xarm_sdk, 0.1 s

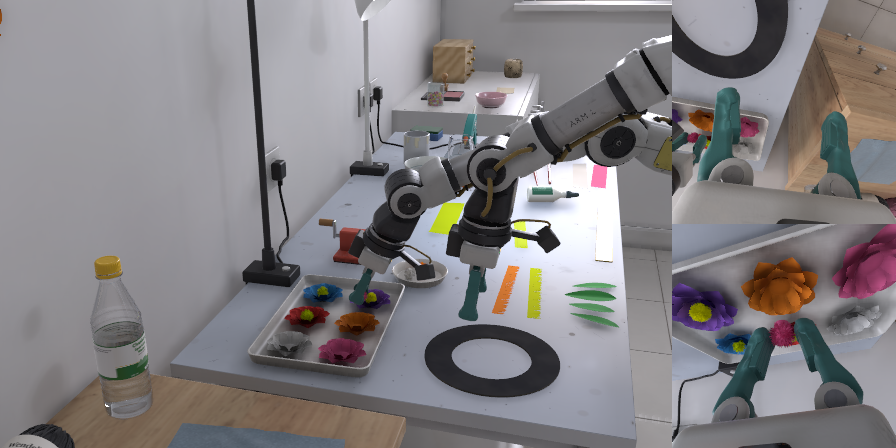R 663 19 826, 40 2 -92, -5 100 0, 19. L 456 162 913, 11 0 -99, 0 100 0, 72. Camera 340 1081 1386, 30 -88 -37, -95 -31 -3
right.set_servo_cartesian([662.6, 19.5, 826.0, -179.8, 23.6, -177.0])
right.set_gripper_position(226)
left.set_servo_cartesian([456.4, 162.5, 912.8, -179.8, 6.1, 180.0])
left.set_gripper_position(850)

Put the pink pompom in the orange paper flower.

right.set_servo_cartesian([663.4, 21.8, 824.9, -180.0, 23.9, -176.9])
right.set_gripper_position(170)
left.set_servo_cartesian([456.4, 162.4, 912.7, -179.9, 6.1, 180.0])
